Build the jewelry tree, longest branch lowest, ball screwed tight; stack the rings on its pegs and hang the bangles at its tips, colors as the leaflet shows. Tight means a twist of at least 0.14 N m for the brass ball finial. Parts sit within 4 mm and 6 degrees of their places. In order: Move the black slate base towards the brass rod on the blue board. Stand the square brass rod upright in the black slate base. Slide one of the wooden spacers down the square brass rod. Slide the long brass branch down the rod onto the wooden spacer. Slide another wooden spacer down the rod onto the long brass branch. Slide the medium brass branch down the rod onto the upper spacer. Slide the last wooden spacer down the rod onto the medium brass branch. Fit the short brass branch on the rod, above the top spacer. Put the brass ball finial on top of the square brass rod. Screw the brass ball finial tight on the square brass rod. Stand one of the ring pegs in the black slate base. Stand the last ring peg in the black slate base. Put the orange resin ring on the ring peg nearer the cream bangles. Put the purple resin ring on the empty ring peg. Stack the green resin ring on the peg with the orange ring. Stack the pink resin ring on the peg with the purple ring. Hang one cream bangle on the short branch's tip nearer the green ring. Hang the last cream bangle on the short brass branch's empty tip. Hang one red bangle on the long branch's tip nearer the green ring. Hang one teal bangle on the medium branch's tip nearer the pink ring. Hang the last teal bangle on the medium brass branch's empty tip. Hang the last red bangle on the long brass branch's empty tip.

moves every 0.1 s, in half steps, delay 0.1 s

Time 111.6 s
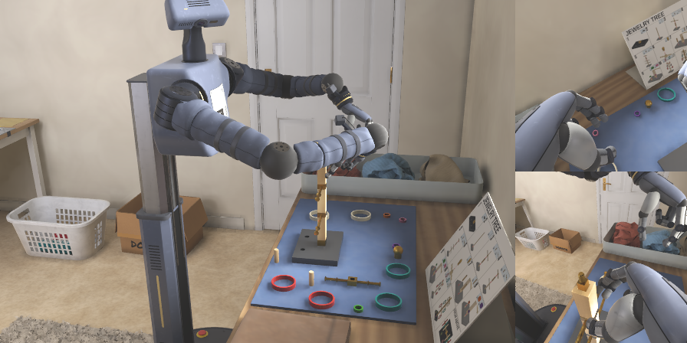C520 R548651649441580512519499598037t515521624i524573625m507573625r490540566l479540559e507618578 L576644691490596472406500533038t515479625i524427626m506427625r490460566l478461560e523616785

R528550433494502481500
R513566430494502481500
R506574429496502479500e466514462
R504574432494502478500e466512462
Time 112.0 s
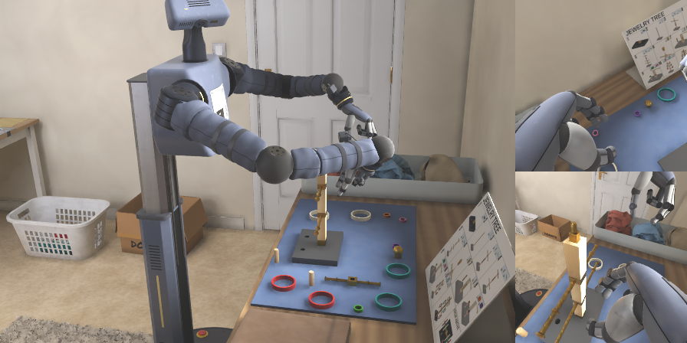C520 R554663634453588510521499598040t515519624i524574625m507574625r490540566l478539560e504619575 L576644691490596472406500533038t515479625i524427626m506427625r490460566l478461560e523616785

R504574432494504478500e467514465
R505576434494504478500
R504576432494502478500
R504576432496502479500
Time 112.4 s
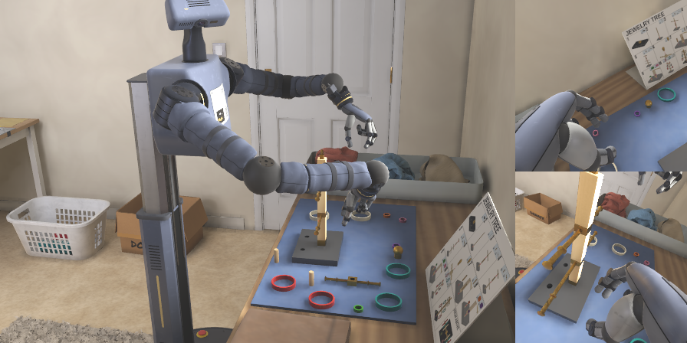C520 R556679619469595507523500597040t515519624i524574625m507574625r490540566l478539560e496623568 L576644691490595472406500533038t515479625i524427626m506427625r490460566l478461560e523616785

R505576431494502481500
R505574434494502481500
R504566445494502481500
R502558454495502484500
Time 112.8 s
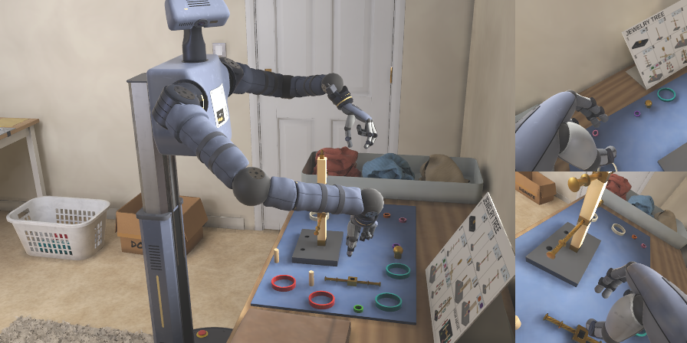C520 R558696605483598504524500597040t515519624i524574625m507574625r490540566l478539560e490629565 L576644691490596472406500533038t515479625i524427626m506427625r490460566l478461560e523616785

R503546470497502490500
R502536484e498504503
R501520496500500497500e501496498
Re498496496
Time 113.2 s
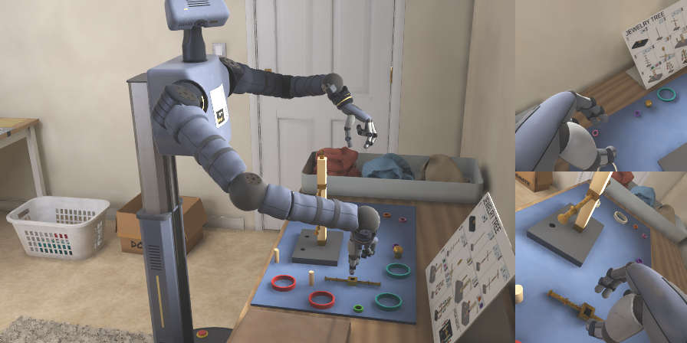C520 R558705599489599503525500597040t515519624i524574625m507574625r490540566l478539560e487632565 L576644691490596472406500533038t515479625i524427626m506427625r490460566l478461560e523616785

hold
R498502499
hold
hold
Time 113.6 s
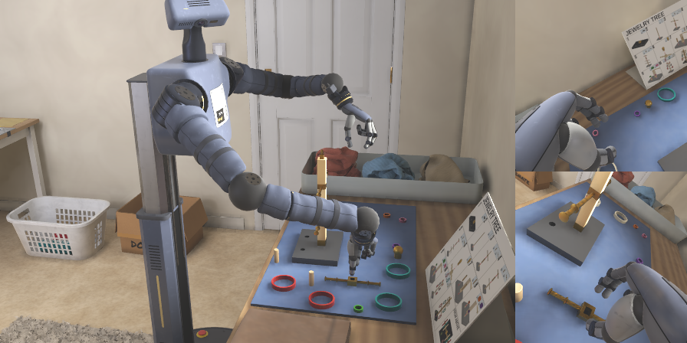C520 R558705599490599503525500597040t515519624i524574625m507574625r490540566l478539560e487632565 L576644691490596472406500533038t515479625i524427626m506427625r490460566l478461560e523616785

R500528500
R500550500
R502554501
R502546501
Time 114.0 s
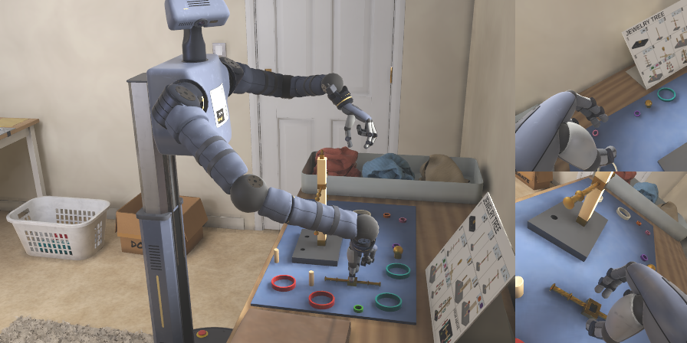C520 R558711599490599503525500597040t515519624i524574625m507574625r490540566l478539560e488634567 L576644691490596472406500533038t515479625i524427626m506427625r490460566l478461560e523616785

R500528500
R500510500
hold
Rt500505500i500496500m500496500
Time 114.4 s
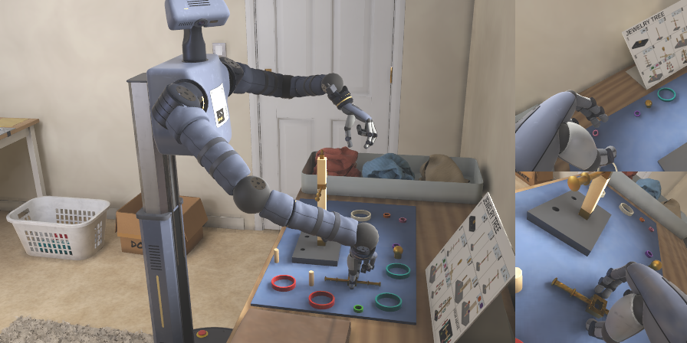C520 R558716599490599503525500597040t515519624i524574625m507574625r490540566l478539560e489637571 L576644691490596472406500533038t515479625i524427626m506427625r490460566l478461560e523616785

Rt500506500m500495500
Ri500496500
Rt500505500i500496500m500495500
Rt500504500i500496500m500496500
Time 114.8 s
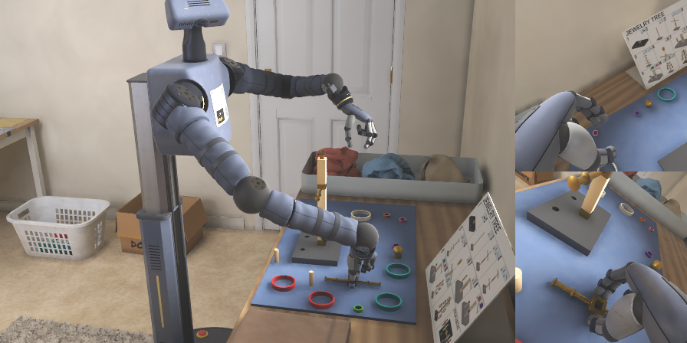C520 R558716599490599503525500597030t515525624i524570625m507569625r490540566l478539560e489637571 L576644691490595472406500533038t515479625i524427626m506427625r490460566l478461560e523616785

Rt500504500i500496500m500495500
Rt500505500i500496500m500496500
Rt500499500i500496500m500501500
Rt500502499i500499500m500499500
Rt501507498i500498499m499497499r500500499l500501499
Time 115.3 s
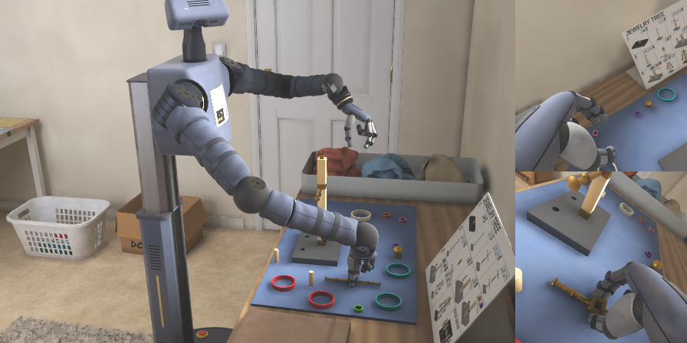C520 R558716599490599503525500597024t515527625i524566626m507566625r490540566l478539560e489637571 L576644691490596472406500533038t515479625i524427626m506427625r490460566l478461560e523616785

Rt501512497i499497499m499495499r500500497l501500497
Rt501513497i499495499m499494498l501501497
Rm500494498r500500497
Rt501511497r500500497l501501497
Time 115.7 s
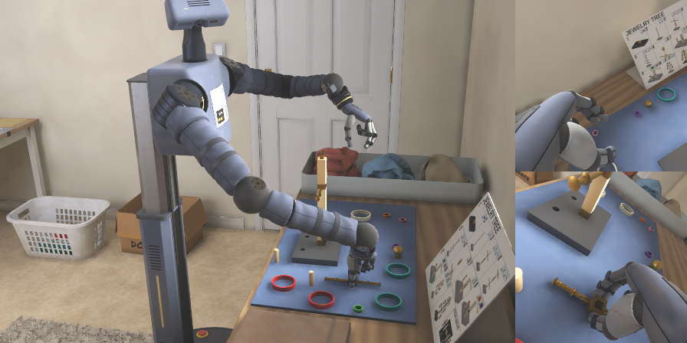C520 R558716599490599503525500597022t515529624i524566625m506566625r490540564l479539558e489637571 L576644691490596472406500533038t515479625i524427626m506427625r490460566l478461560e523616785

hold
Rr500500497l500500498
Rr500500497l500500498
hold
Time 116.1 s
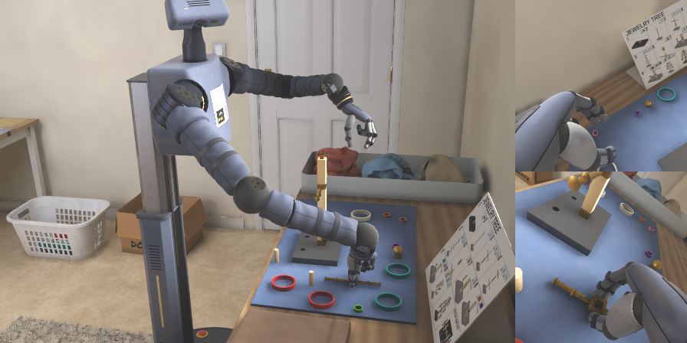C520 R558716599490599503525500597022t515529624i523566626m506566625r490540560l479540554e489637571 L576644691490596472406500533038t515479625i524427626m506427625r490460566l478461560e523616785

Rr500501497l500501498
R501504498
hold
Rt500511497r500501499l500501499
hold
R501504498
Ri499494498r500501499
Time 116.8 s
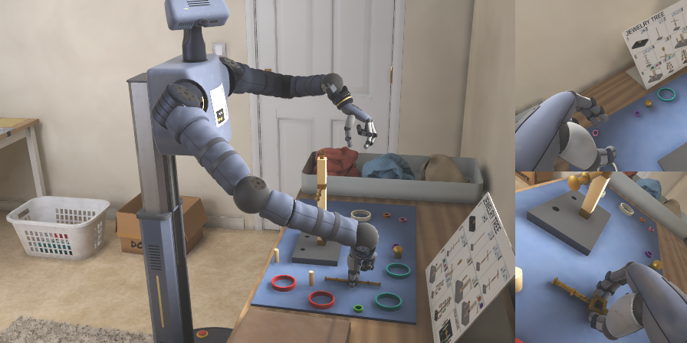C520 R558716599490599503525500597022t515529624i523566626m506566625r490542557l478542551e489637571 L576644691490596472406500533038t515479625i524427626m506427625r490460566l478461560e523616785

R503490500
R502466501500502500500
R506440509500510500500
R509422522500522500500e477462450
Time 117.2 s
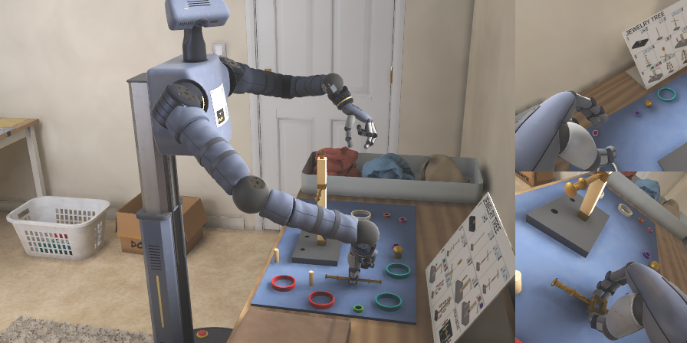C520 R558714599490599503526500597022t514529624i523565625m506566625r490542556l478542551e488636569 L576644691490596472406500533038t515479625i524427626m506427625r490460566l478461560e523616785

R511420531500532500500e479458451
R512426537500536500500
R514432538500536500500
R515434536502538501500
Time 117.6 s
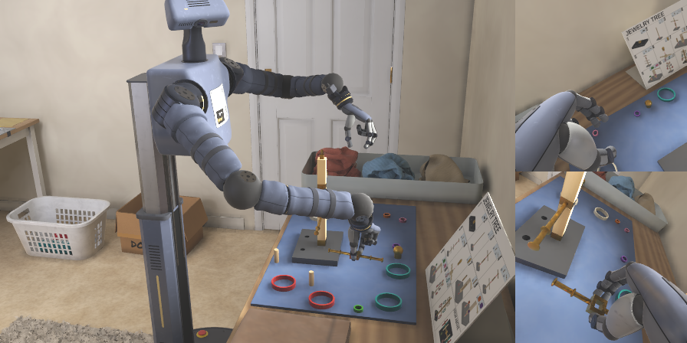C520 R560697604491599504543500590022t514529624i523565625m506566625r490542556l478542551e484628560 L576644691490596472406500533038t515479625i524427626m506427625r490460566l478461560e523616785

R513434535502538501500
R508434536500536500500
R504434538500536500500
R500434540503538500500
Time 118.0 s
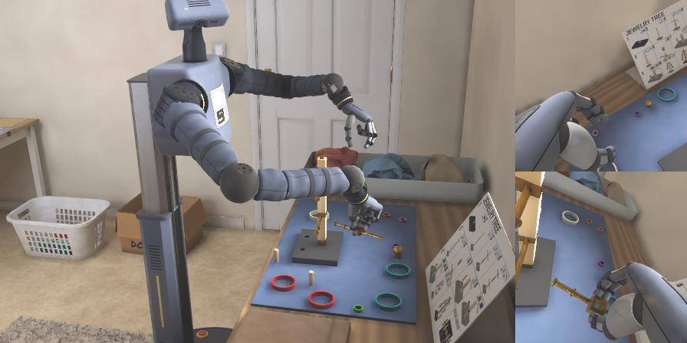C520 R564680613492599506569501573022t514529624i523565625m506566625r490542556l478542551e483622555 L576644691490596472406500533038t515479625i524427626m506427625r490460566l478461560e523616785

R494434541502538501500
R489434544500538500500
R483434545500538500500e514470498
R478432546502536501500
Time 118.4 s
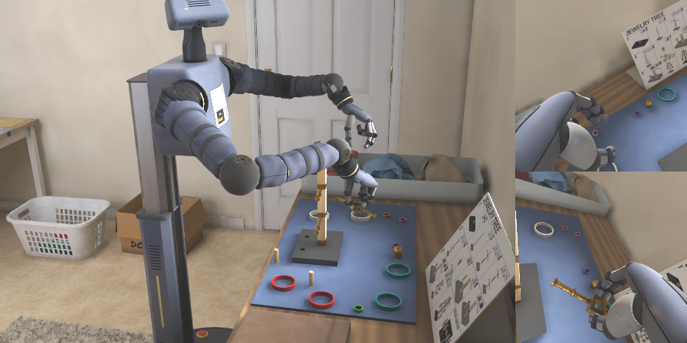C520 R563665622495600509586500550022t514529624i523565625m506566625r490542556l478542551e483616554 L576644691490596472406500533038t515479625i524427626m506427625r490460566l478461560e523616785

R474434548502536501500
R468434549500538500500
R465434549499538502500
R463434549499536502500
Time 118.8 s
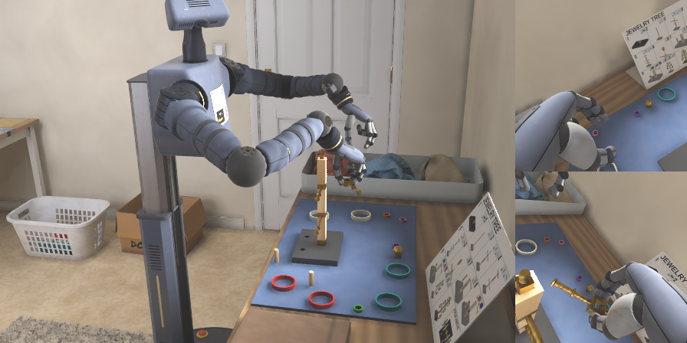C520 R557650633498599510597499524022t514529624i523565625m506566625r490542556l478542551e488612555 L576644691490596472406500533038t515479625i524427626m506427625r490460566l478461560e523616785

R459436551500536500500
R459436551502538501500
R461442548500534503500e561458556
R463452542499530502500e555452557
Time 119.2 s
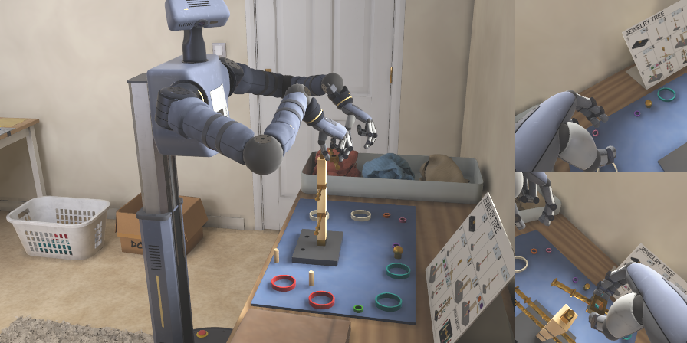C520 R548635643501599511600499496022t514529624i523565625m506566625r490542556l478542551e499607563 L576644691490596472406500533038t515479625i524427626m506427625r490460566l478461560e523616785

R472472534499524502500e542452544
R481498521500514503500e522464524
R491512508500506503500e509482512
hold
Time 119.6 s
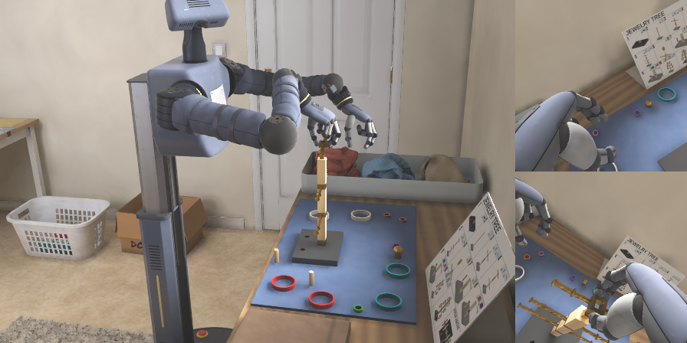C520 R542629651503599510598499478022t514529624i523565625m506566625r490542556l478542551e507599572 L576644691490595472406500533038t515479625i524427626m506427625r490460566l478461560e523616785

hold
hold
hold
R499512502500502500500
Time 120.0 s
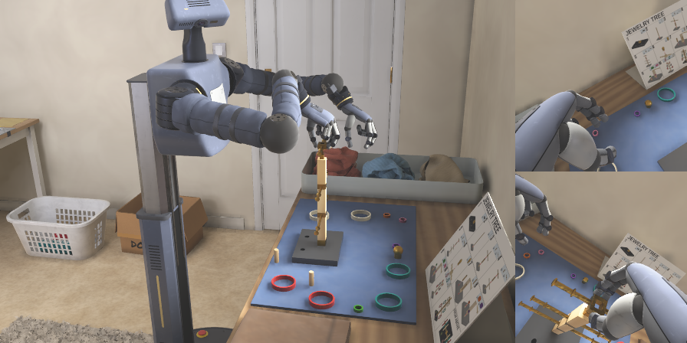C520 R542630651502599510597500477022t514529624i523565625m506566625r490542556l478542551e507598572 L576644691490596472406500533038t515479625i524427626m506427625r490460566l478461560e523616785

R497522500
R497524500498502499500
R500522500
R500522500
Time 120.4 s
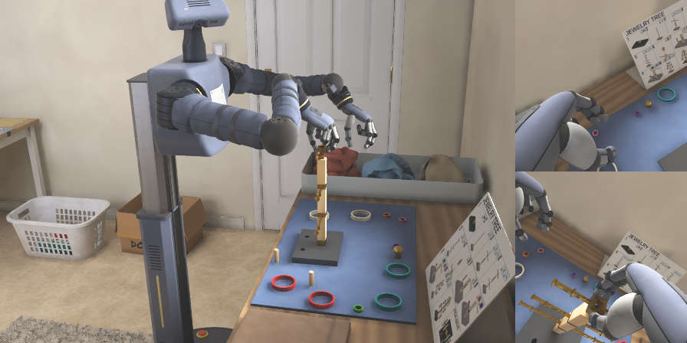C520 R542633651503599510597500476022t514529624i523565625m506566625r490542556l478542551e507600573 L576644691490596472406500533038t515479625i524427626m506427625r490460566l478461560e523616785

R500522500
R498520499
R498516499
hold
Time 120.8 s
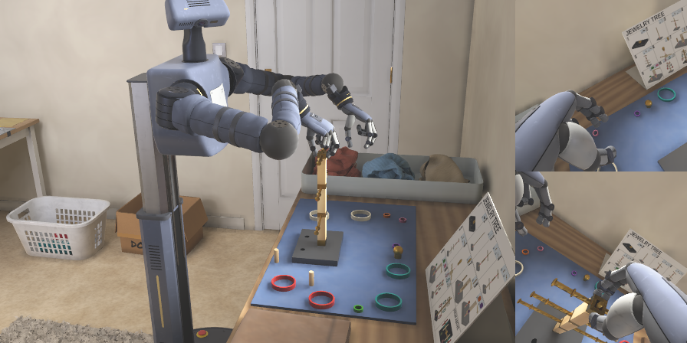C520 R542637651503600510597500476022t514529624i523565625m506566625r490542556l478542551e507603573 L576644691490596472406500533038t515479625i524427626m506427625r490460566l478461560e523616785

hold
Rt501508498i500496499m500495498
Rt500503500i500499500m500498500
Rt500499500i500501500m500501500
R500504500t500498500i500502500m500503500
Rt500497500i500504500m500504500
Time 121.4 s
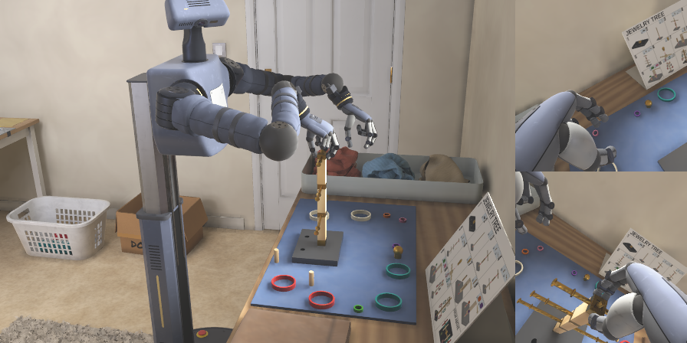C520 R541638651503599510597499476023t514528625i523566625m507566625r490542556l478542551e507603573 L576644691490596472406500533038t515479625i524427626m506427625r490460566l478461560e523616785

Rt500496500i500504500m500504500
Rt500495500i500505500m500504500r500500503l501498502
R500502500t501496500m500503500r500499504l501497503
Rr500500505l501498506
